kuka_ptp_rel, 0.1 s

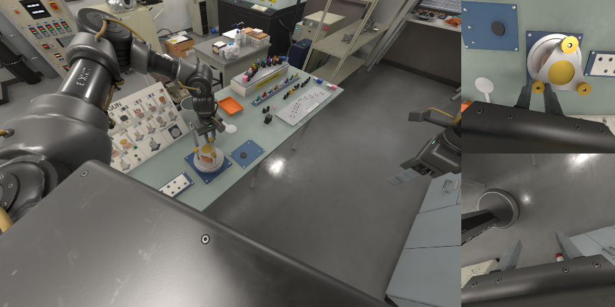R joints 127 40 -124 115 -71 21 99, 480 -309 1182, 0 0 -100, 88 -48 0, 69. L joints 101 38 -126 106 -60 1 -149, 499 309 996, 0 0 -100, -83 56 0, 23. Torso joints 868. Base. Camera 116 31 1552, 51 23 -83, 41 -91 0

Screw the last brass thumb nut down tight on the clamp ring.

L: PTP_REL {A1 -0.35, A2 0.19, A3 0.66, A4 -0.04, A5 -0.53, A6 -0.17, A7 5.00}
L: GRIP(38.2)
